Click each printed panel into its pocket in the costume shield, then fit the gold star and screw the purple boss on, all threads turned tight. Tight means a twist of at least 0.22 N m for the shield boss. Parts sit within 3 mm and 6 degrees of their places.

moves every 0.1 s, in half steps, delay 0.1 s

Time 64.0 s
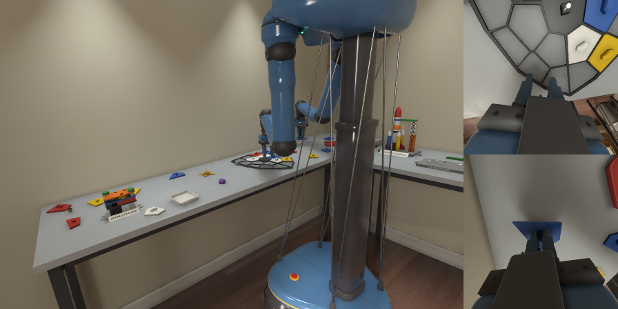C514 R615590687500600500591500459012e630545610 L535590571501600501595499532034e553554496

R461500415500432500500 L396500417499454501500
R461500415497432500500 L396502414499454501500
R463502416497432500500 L396502414499454501500
R463502416500432500500 L396500417497454503500
R461500415500434500500 L398500415497456503500
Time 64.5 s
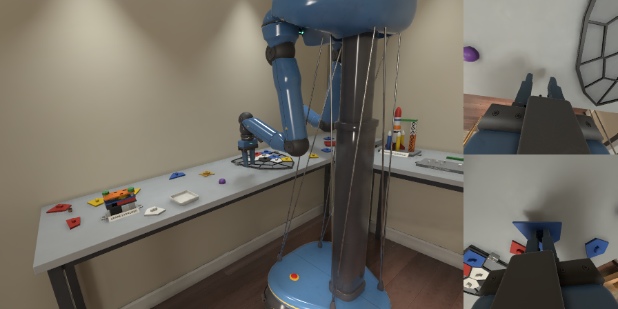C514 R605590666500600500599500517012e631552591 L510590550501600501575498566034e564552496

R461500415499434501500 L396502414499456501500
R463500416499432501500 L396502414499454501500
R461500415499432499500 L398500413497454503500
R461500415499434499500 L398500413497456503500
R463500413499434501500 L398500413499456501500
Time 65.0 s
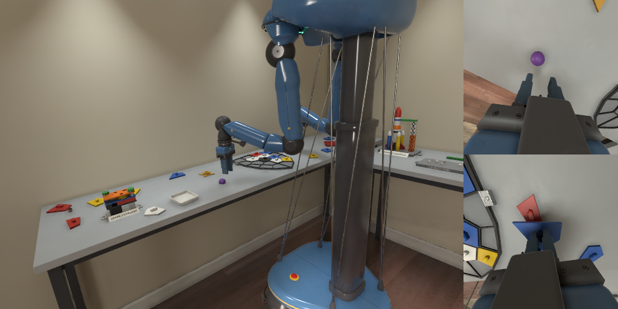C514 R594590640501600500563499577012e635554575 L480590524501600501536499593034e554554508

R464500415499432501500 L399500411499454501500
R463500416500432500500 L399500411499454501500
R461500415500434500500 L401498413499454501500
R461500415499434501500 L401498413499454501500
R463500416497432500500 L399500411497454500500
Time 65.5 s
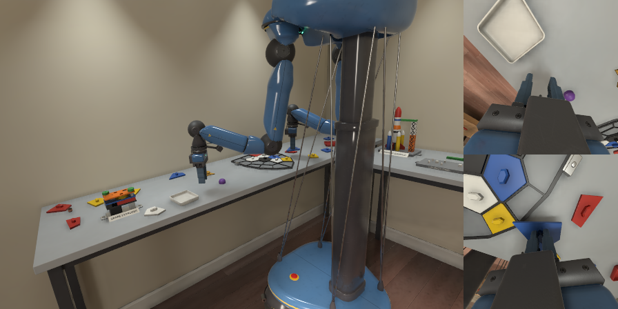C514 R584590616500600501504499600012e643554567 L453590500501600501493499600034e530552506

R463500416499432499500 L399500411497456500500
R461502415500434500500 L399498411499456501500
R461502415499434501500 L401498413499454501500
R464502420499438501500 L408500417499456501500
R468510433499448501500 L420504430499464501500
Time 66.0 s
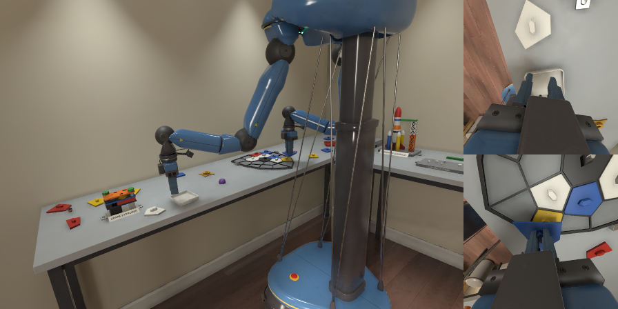C514 R574590595500600501448499585012e647554568 L430591478501600501456500590034e504541496

R475518449497460500500 L440512447499474501500
R483526469497474500500 L459522467499482501500
R490528484500486500500 L478526483500490503500
R497522494 L490520493
R501514499 L497512500499500501500
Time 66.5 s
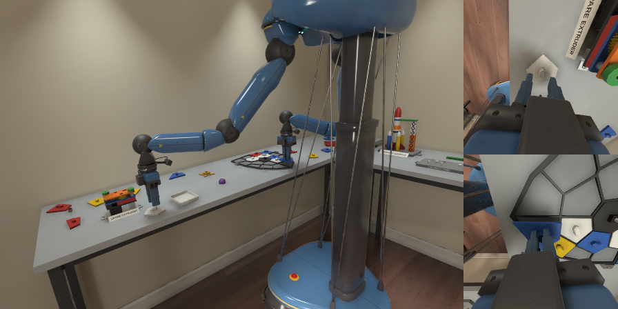C514 R569596584500600500426500567012e647554569 L418596467501600501439500580034e494533491

L499504501
hold
hold
L500500500
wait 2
R501500501
hold
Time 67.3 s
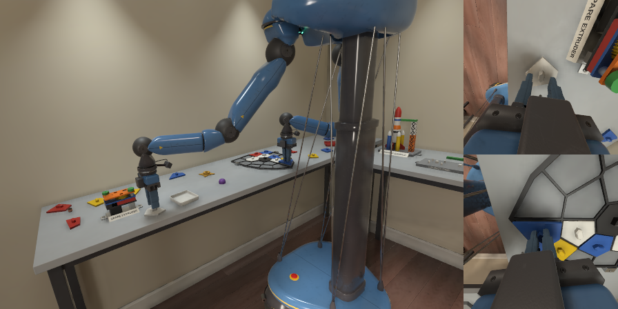C514 R570598585500600500426500568012e647554569 L418597467500600500440500580034e494533491

hold
R500502500 L497500500
R500508500 L496502499
R500512500 L496504499
R500514500
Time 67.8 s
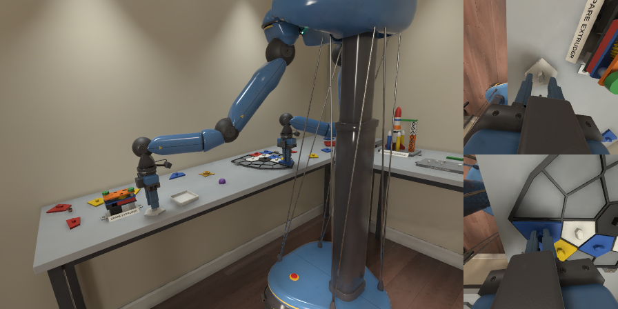C514 R570599585500600500426500568012e647554569 L417598467500600500440500580034e493532491

R500516500 L500502500
R500518500 L500502500
R501526501500500500500 L500504500
R501528501 L499504501
R501530501 L497504503
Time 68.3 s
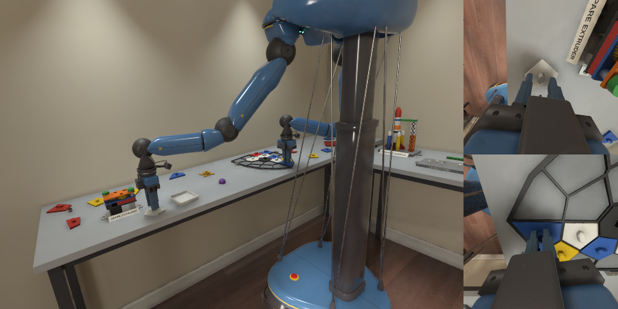C514 R570600585500600500426500568012e647554569 L417598467500600500440500580034e493532491

R501526501 L497504503
R501516501 L497510503
R501504501 L499514501
R501498501 L499512501
R501496501 L501506501
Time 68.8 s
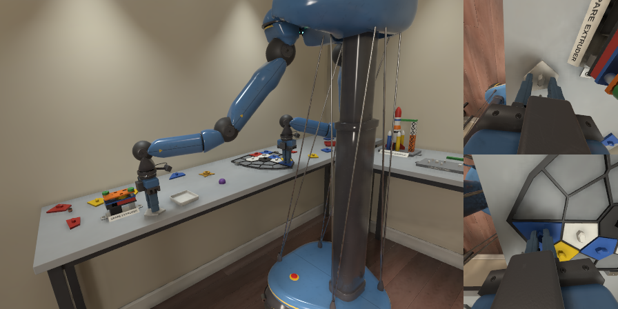C514 R570600585500600500426500568012e647554569 L417602467500600500440500580034e492532490

L501502501
hold
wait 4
L501498501
hold
hold
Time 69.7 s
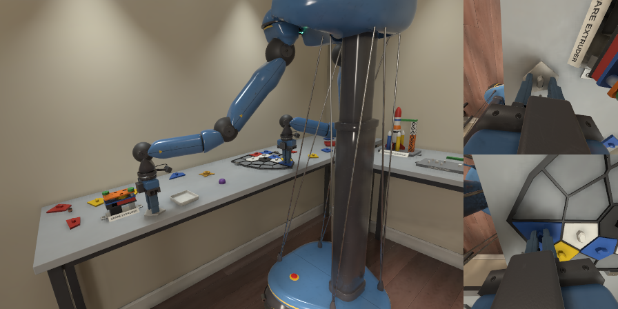C514 R570600585500600500426500568012e647554569 L417602467500600500440500580034e493532491

hold
R500500500
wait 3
R501500501500500500522 L500500500500500500466
hold
hold
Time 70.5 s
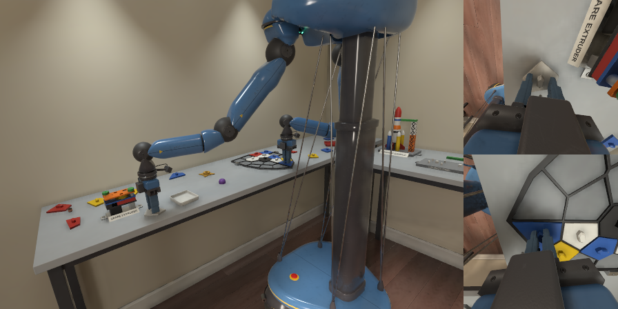C514 R570600585500600500426500568012e647554569 L417602467500600500440500580034e493532491

hold
hold
hold
R501492499 L500492500
R501472499 L500474500
